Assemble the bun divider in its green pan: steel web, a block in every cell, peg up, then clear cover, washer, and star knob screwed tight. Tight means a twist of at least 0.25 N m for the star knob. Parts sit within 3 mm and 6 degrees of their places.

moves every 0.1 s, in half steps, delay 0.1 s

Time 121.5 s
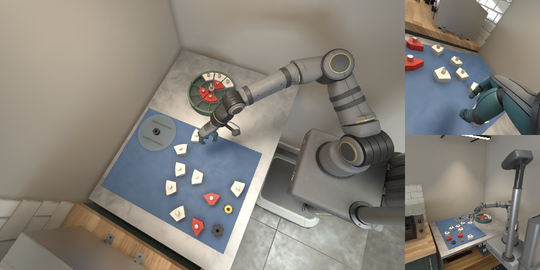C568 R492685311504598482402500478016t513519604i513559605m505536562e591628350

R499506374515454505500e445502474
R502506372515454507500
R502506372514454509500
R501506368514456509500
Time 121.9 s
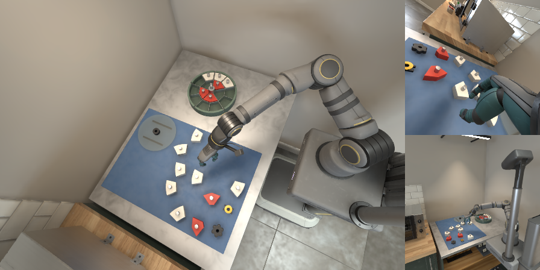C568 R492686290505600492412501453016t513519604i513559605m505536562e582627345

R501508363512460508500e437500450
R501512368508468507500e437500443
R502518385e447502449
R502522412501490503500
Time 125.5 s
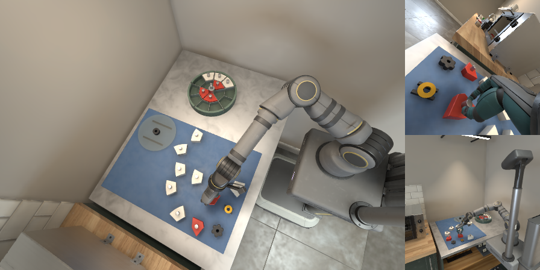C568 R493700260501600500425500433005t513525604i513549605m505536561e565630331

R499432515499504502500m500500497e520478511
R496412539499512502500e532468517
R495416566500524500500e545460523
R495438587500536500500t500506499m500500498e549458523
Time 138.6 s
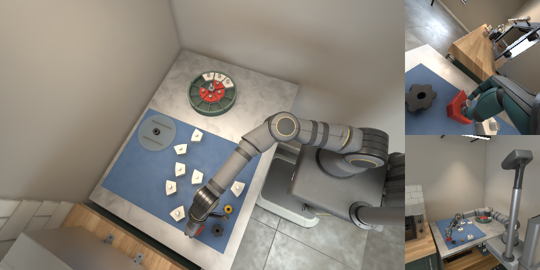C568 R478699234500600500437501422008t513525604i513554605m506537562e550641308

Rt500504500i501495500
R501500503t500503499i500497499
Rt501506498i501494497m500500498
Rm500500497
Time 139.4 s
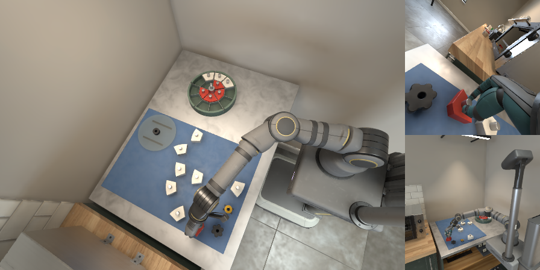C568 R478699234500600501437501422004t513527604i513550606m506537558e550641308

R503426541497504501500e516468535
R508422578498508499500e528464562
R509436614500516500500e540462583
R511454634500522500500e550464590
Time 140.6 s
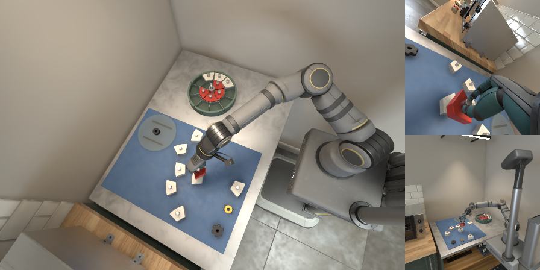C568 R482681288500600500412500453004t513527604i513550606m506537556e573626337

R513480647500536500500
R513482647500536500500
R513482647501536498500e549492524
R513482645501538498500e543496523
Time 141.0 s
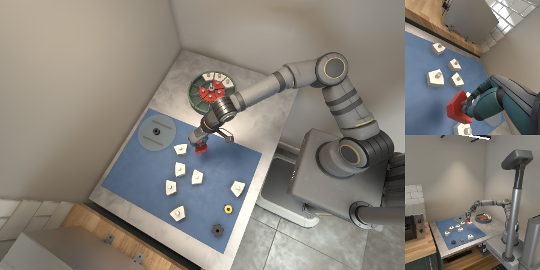C568 R484678312500600500404500472004t513527604i513550606m506537556e583623344

R511482645500538500500
R511482645500538500500
R511482647502536501500
R513480647503536499500e518504510
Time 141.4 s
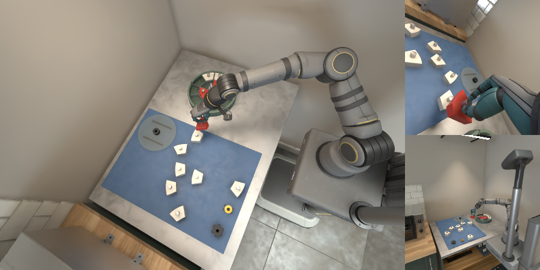C568 R486675336500600499400500493004t513527604i513550606m506537556e589623347

R513480647503536499500e512508508
R513482647500538500500e504512508
R513482645500538500500e496514505
R511482645500538500500
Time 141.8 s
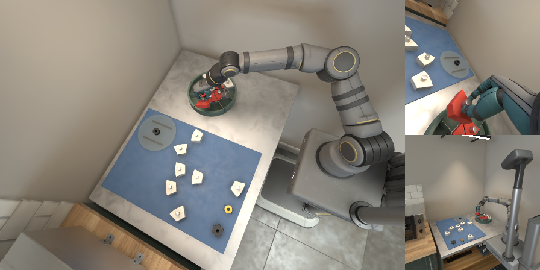C568 R488672360500600500401501514004t513527604i513550606m506537556e592624348

R511488645502536501500
R512498643502534501500
R511530628502528501500
R509562606500522500500
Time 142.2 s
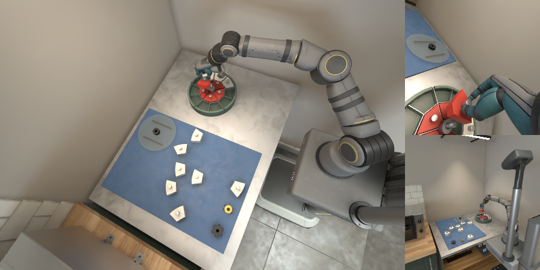C568 R490671384500600499406500534004t513527604i513550606m506537556e589627349

R505586569502514501500
R501588534502508501500
R499568510502504501500e501532511
R499546502
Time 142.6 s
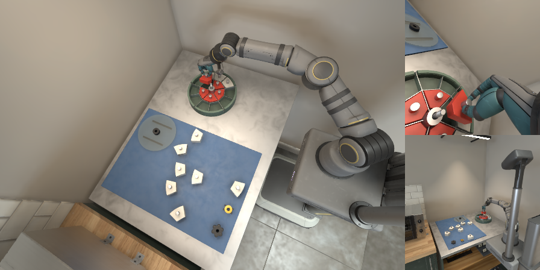C568 R491683395500600499409500541004t513527604i513550606m506537556e585635350

R500526500
R500516500
R501510498
R500506500
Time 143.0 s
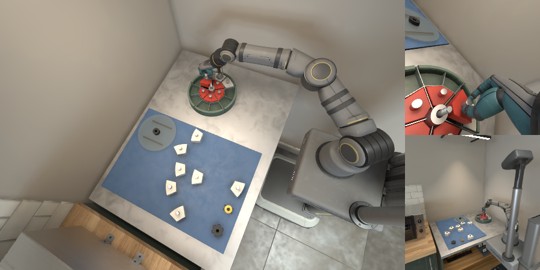C568 R491688395500600500409500542004t513527604i513550606m506537556e585638351

hold
hold
hold
hold
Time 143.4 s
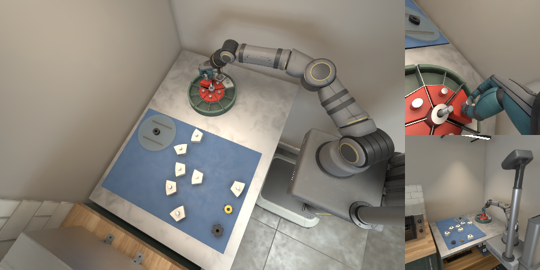C568 R491689395500600500409500542004t513527604i513550606m506537556e585638351

hold
R501498498
hold
R501500498
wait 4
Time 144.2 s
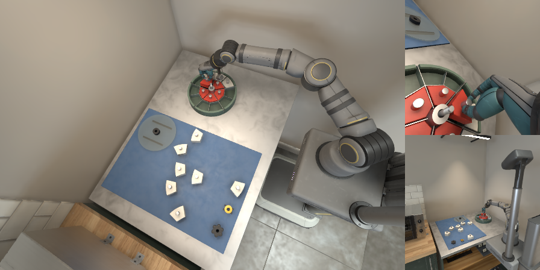C568 R491689395500600500409500542004t513527604i513550606m506537556e585638351

R502500501501502503500
R502502501503504503500
R502506501
R503510499501502503500
R501514498
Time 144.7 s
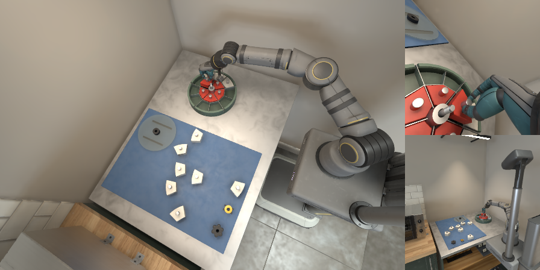C568 R491690395499600501410499543004t513527604i513550606m506537556e586638351

R501514498
R500514500
R500514500
R500514500
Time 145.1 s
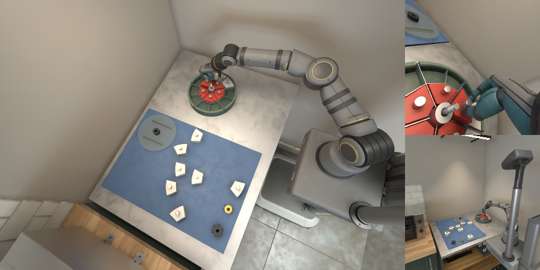C568 R491692395498600501410498543004t513527604i513550606m506537556e587638352

R500514500
R500514500
R500514500
R500514500
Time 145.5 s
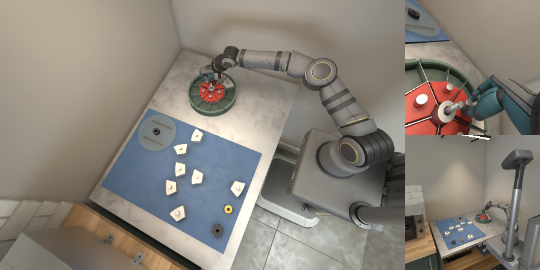C568 R491695395498600501410498543004t513527604i513550606m506537556e587639352

R500512500
R500508500
hold
hold
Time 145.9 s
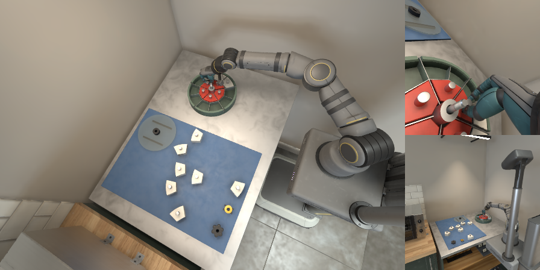C568 R491697395498600501410498543004t513527604i513550606m506537556e587640352

R502500501
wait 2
R500498500t500503499i501496499
R500496500t499500500i500500501
R500494500t500499500i500501500
R500490500t500499500i500502500
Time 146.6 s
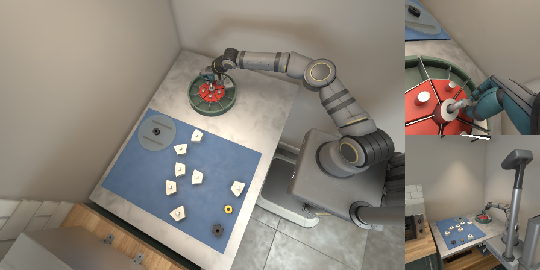C568 R491697395498600501410498543005t513526604i513551606m506537556e587640352

R500470500t501498500i500502499
R499446496500502500500t500497500i499503500
R496420480500510500500t500493500i499508500m500500502
R492408455500518500500t500495500i500507500m500499503e504434482
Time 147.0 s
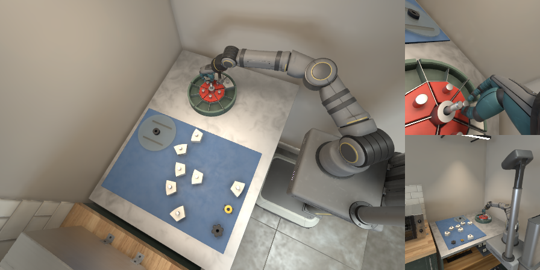C568 R491693395498600501410498543008t513524604i513553606m506537556e587638352

R482426420500528500500t500497500m500499504e501424473
R479458392499536497500e491424463
R474488374499542497500m499500503e478428453
R472506367498544499500m499501503e465440446
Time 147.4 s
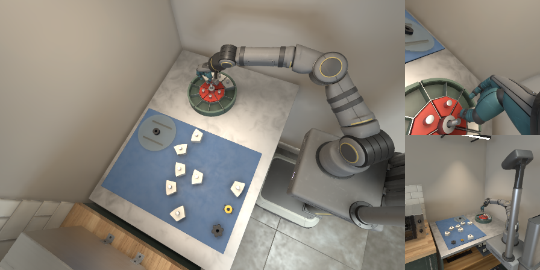C568 R489681385499600501416498555016t513519604i513560606m506536560e587627348

R473514365498544499500i500499500m500500502e454454443
R473518365498544499500m500500501e446468440
R473518365498544499500e440482440
R471520364500544500500e434496438
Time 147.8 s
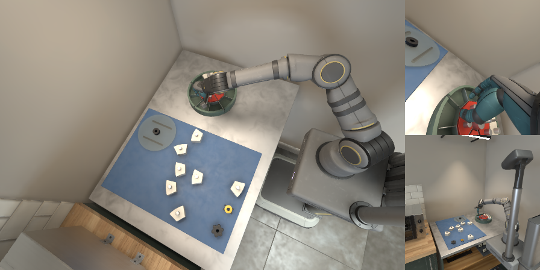C568 R484683363500600500432499574016t513519604i513559606m505536562e581618339

R471520364500542500500
R472522369500540500500
R478524388498530499500
R483528410498518499500
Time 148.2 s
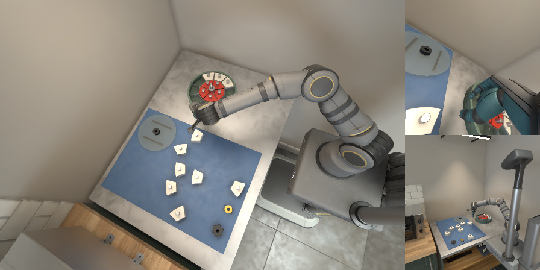C568 R480686340500600500452500588016t513519604i513559606m505536562e570618328

R490528446
R496524473
R498520493
R500516500500500500500
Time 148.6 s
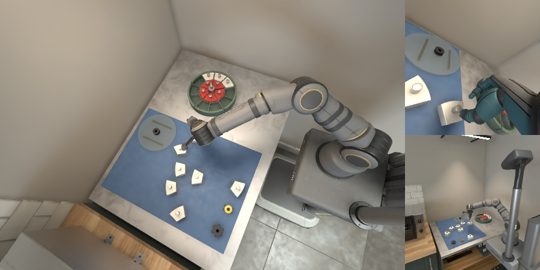C568 R477691329500600500459500591016t513519604i513559606m505536562e564621323

hold
R502506501
hold
hold
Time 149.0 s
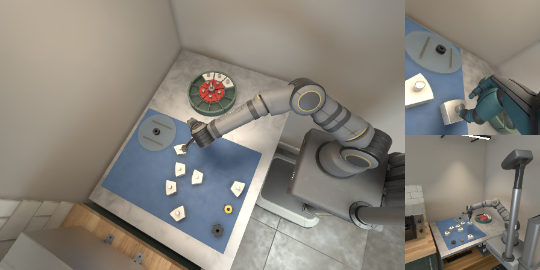C568 R477693328500600500459500591016t513519604i513559606m505536562e563622323

hold
R499498502
hold
R499508502
R504524501e496514507
R504536501t500505500i500494500
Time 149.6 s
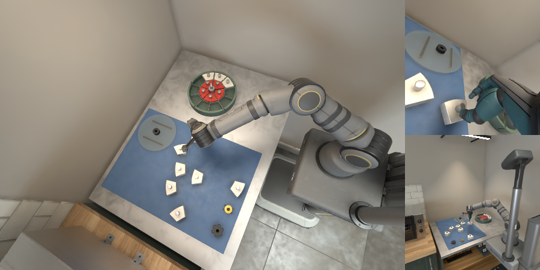C568 R477694328500600500459500591016t513519604i513559606m505536562e563622323

R504538501
R502528501t500505500i500493500
Rt500504500i500493500
Rt500504500i500493500
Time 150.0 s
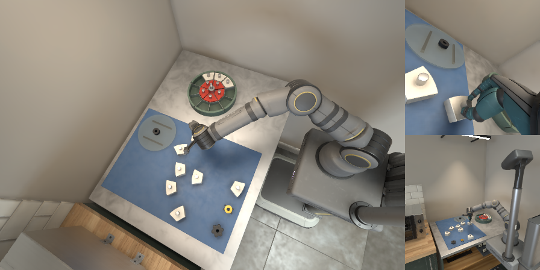C568 R478699328500600500459500591008t513524604i513553606m505536562e562624324

Rt500504500i501493500
Rt500502499i501495498
Rt500506498i501492497m500500498
Rm500500497
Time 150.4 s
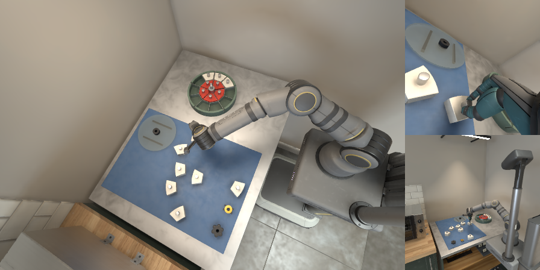C568 R478700328500600500459500591005t513525605i513549606m505536562e562625323

Rt501509498i501492498
R501496503t501508498m500500497
R501474503
R501450504500496500500
R502436513500482500500m500500497
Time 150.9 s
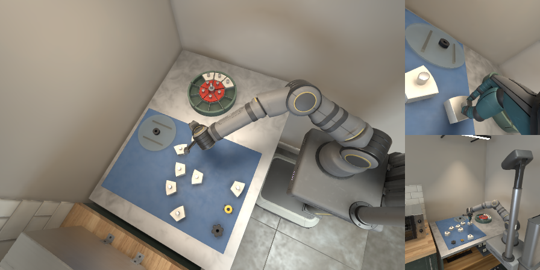C568 R478699328500600500459500591005t513525604i513548606m505536558e562624324

R506440525500468500500
R508456534500458500500
R508468539500452500500e548476541
R508478539500450500500e547486543
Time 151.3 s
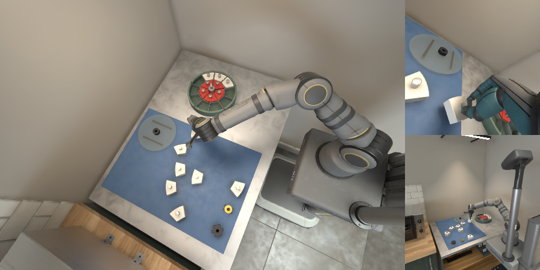C568 R478690331500600500447500585005t513525604i513548606m505537555e568619326

R508482540500450500500e546492545
R510486541500452500500
R510488541500452500500
R510490541500452500500
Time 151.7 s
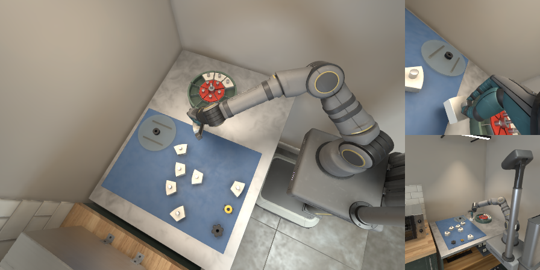C568 R479687338500600500425500567005t513525604i513548606m505536555e575617333

R510492541499450502500
R510494541499450502500
R510494541499450502500
R509494543500452500500
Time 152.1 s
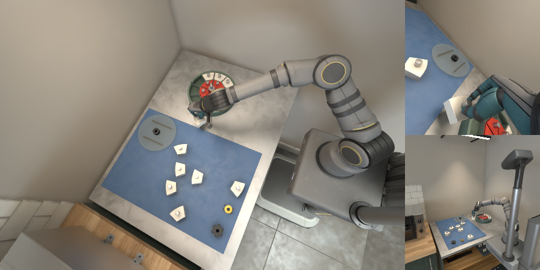C568 R481685344500600500410500543005t513525604i513548606m505536555e581618339

R507494542500452500500e525554546
R507494542500450500500
R509494543500450500500
R509496543500450500500
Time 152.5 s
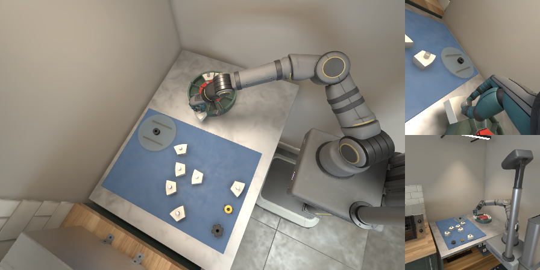C568 R482685351500600500401500517005t513525604i513548606m505536555e586626347

R509496543500450500500
R509498543500450500500
R509498543500452500500
R510506545500460500500
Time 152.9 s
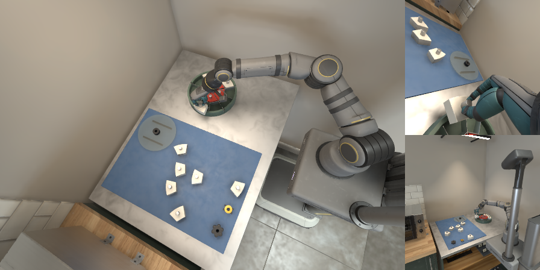C568 R484684358500600500401500489005t513525604i513548606m505536555e586635351

R510514545500468500500
R508520534
R505522518
R502518507
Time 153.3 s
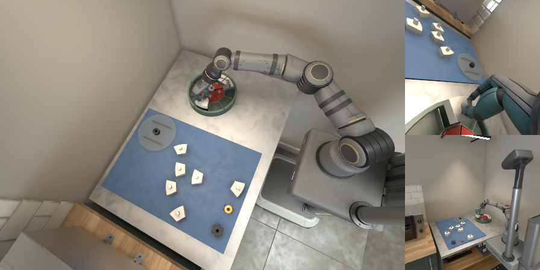C568 R485686365500600500405500469005t513525604i513548606m505536555e583642351

R502514501
R500508500
R500506500
hold
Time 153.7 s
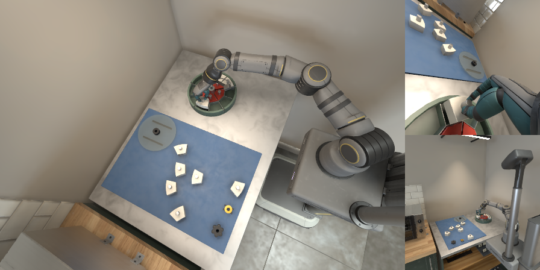C568 R485689366500600500405500468005t513525604i513548606m505536555e583643351

hold
hold
hold
R500502500499502502500
R500504500499504502500
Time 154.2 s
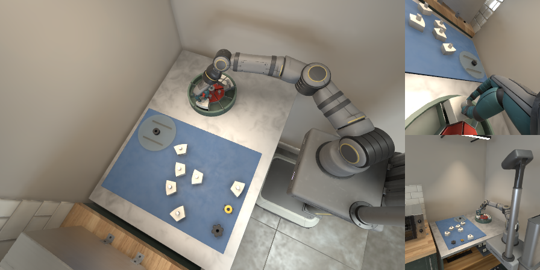C568 R485689366500600500405500469005t513525604i513548606m505536555e583643351

R500508500
R500510500
R500514500
R500514500
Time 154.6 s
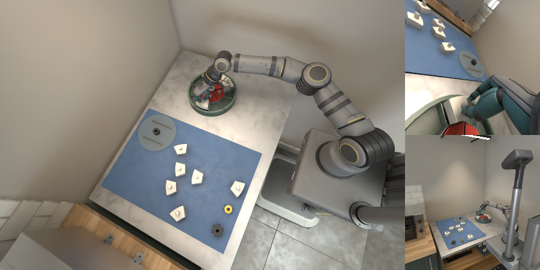C568 R485691366499600500405499470005t513525604i513548606m505536555e584644351

R500514500
R500514500
R500514500e504514501
R502514501
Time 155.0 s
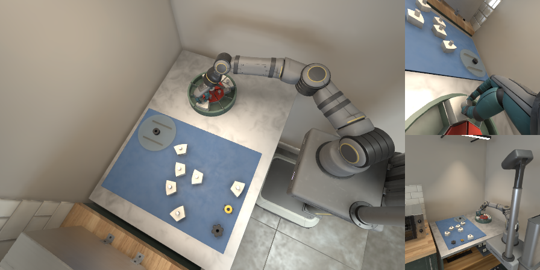C568 R485693366499600500405499470005t513525604i513548606m505536555e584645351

R502514501
R500514500
R500514500
R500512500
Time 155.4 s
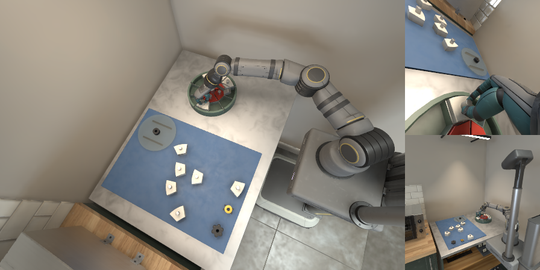C568 R485696366499600500405499470005t513525604i513548606m505536555e584647352

R500508500
hold
hold
hold
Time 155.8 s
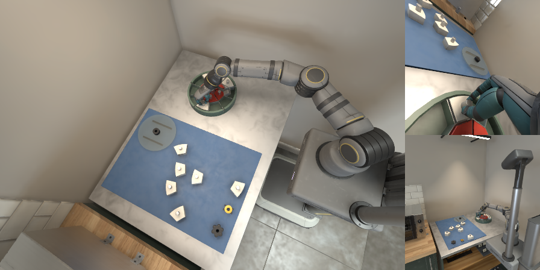C568 R485697366499600500405499470005t513525604i513548606m505536555e584647352

Rt501504500i501496499
R500496500t500501500i500501500
Rt500499500
R500490500t500499500i500502500
R499476496t500498500i500502500
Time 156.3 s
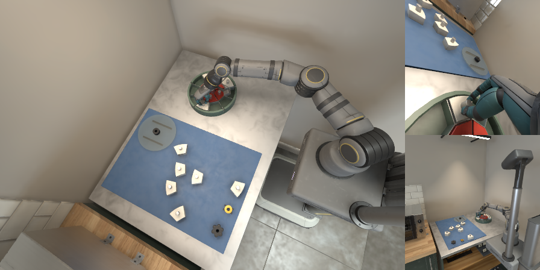C568 R485697366499600500405499470006t513524605i513550607m505536555e584647352

R494458485t500497500i499503500
R479456455t500492499i499510499m500500502
R462462424500498500500t500494500m500501503
R451474400500496500500t500497500i500506499m500500504
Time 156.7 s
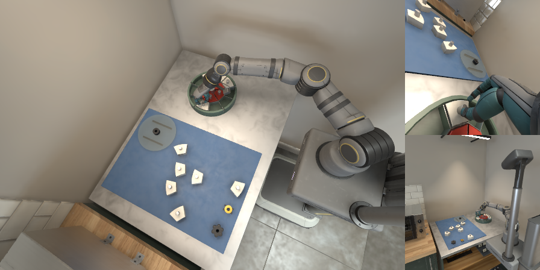C568 R484692364499600500405499470012t512521605i513553606m505536556e583644351

R446484388t500501500m500501503e460486474
R445492385500496500500t500502500m500500502
R443494385500496500500m500500502
R443494385500494500500m500500502
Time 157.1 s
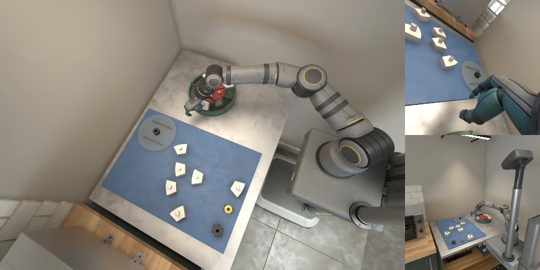C568 R476689347500600500405500468017t513518605i513560605m505537560e577641347

R443494385500494500500
R445496385m500500502
R446500388500496500500e441506443
R453506405
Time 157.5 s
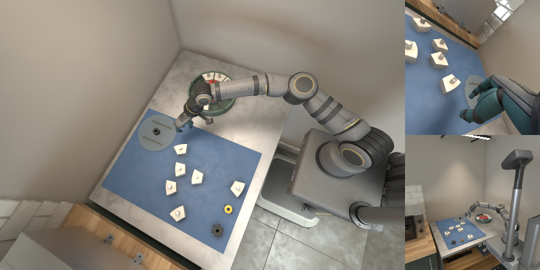C568 R466688328500600500406500466017t513519605i513560605m505537562e568640339

R466514426
R479518455
R490518478
R497516495
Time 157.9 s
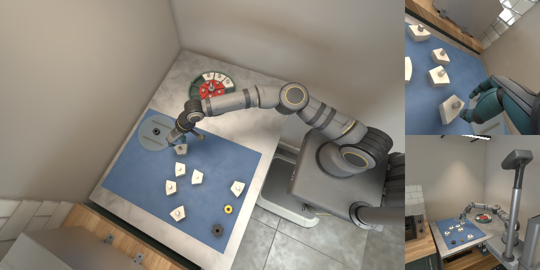C568 R460690314500600500407500465017t513519605i513560605m505537562e561641332

R500514500
R502510501
R502506501
hold
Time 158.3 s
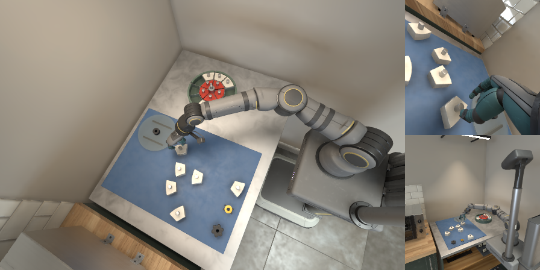C568 R459693313500600500407500465017t513519605i513560605m505537562e561642331

hold
hold
R499516502
R499534502t500504500i500497500
R499542502t500506500i500495500
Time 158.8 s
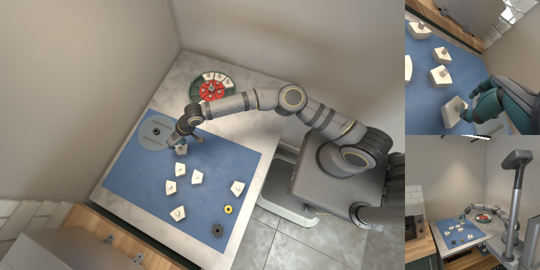C568 R459693313500600500406500465017t513519605i513560605m505537562e561643331

R502536501i500495500
R502522501500498500500t500505500i500495500
Rt500505500i500495500
Rt500505500i500495500
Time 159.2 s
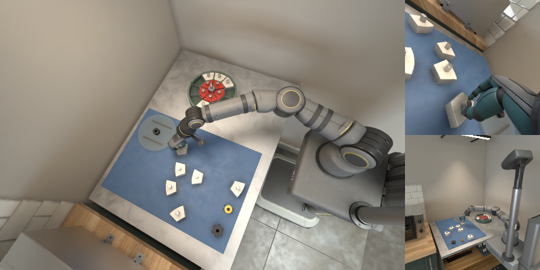C568 R459699313500600500407500464008t513525605i513555605m505537563e560645331

Rt500505500i501495500
Rt500503499i500497499
Rt501507498i501494498m500500498
Ri501493497m500500497
Rt500508498i501492498
R499484502m500500497
R499456502
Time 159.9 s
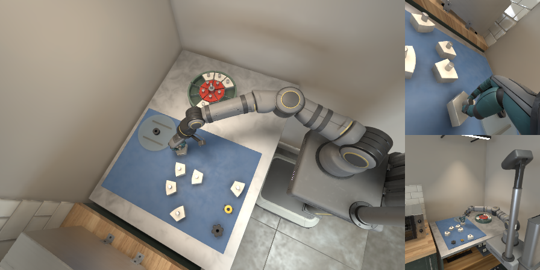C568 R459700313500600500407500464004t513528605i513551605m505537560e560646331

R507430511500508500500
R523412526500522500500t501508498m500500497
R538420544500536500500e549434537
R547442555500544500500
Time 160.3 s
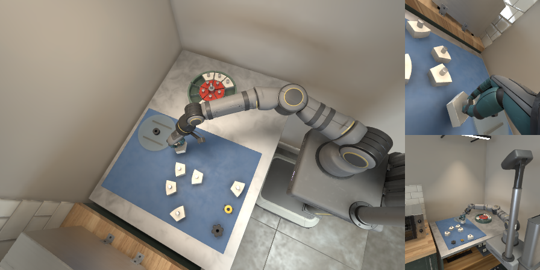C568 R460691314500600500405500467004t512528605i513551606m505537558e562640332

R552468559500548500500
R551484561498550499500
R552492559498552499500
R550496561500552500500
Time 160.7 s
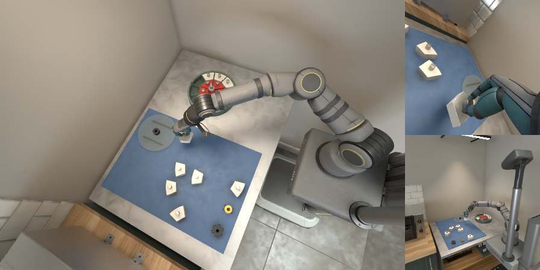C568 R468684323500600500400500493004t512528605i513551606m505537556e571629338

R550498559500552500500e542448501
R550498561501552498500
R550498561501552498500
R550498559500550500500
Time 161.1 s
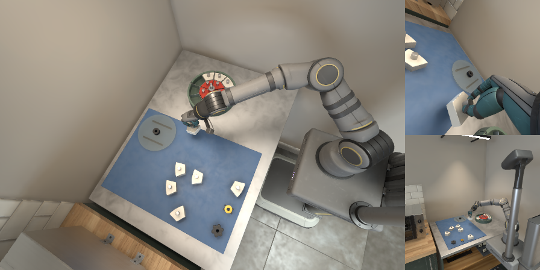C568 R476684333500600500403500523004t512528605i513551606m505537556e579620339

R550498559500550500500
R550498559500550500500
R550498561500552500500e520472490
R550498561501552498500e518478491
